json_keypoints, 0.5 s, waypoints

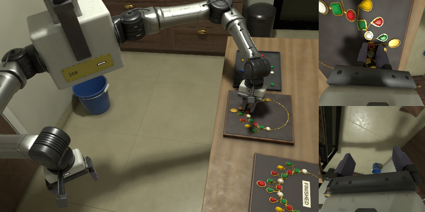R 603 -151 1054, 0 0 -100, 0 -100 0, 94. L 465 535 845, 16 -21 -97, -79 -61 0, 23. Camera 1068 -1 1742, -65 18 -74, 40 91 -13
{"right": {"points": [602.9, -150.5, 1174.1, 602.9, -93.5, 1054.1, 602.9, -207.5, 1054.1]}, "left": {"points": [446.3, 560.1, 960.5, 448.3, 522.1, 844.7, 482.6, 548.5, 844.7]}}

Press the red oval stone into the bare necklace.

{"right": {"points": [602.8, -150.2, 1173.8, 602.9, -93.2, 1053.8, 602.8, -207.2, 1053.8]}, "left": {"points": [444.4, 561.2, 974.6, 445.4, 522.7, 858.7, 481.2, 550.4, 858.6]}}
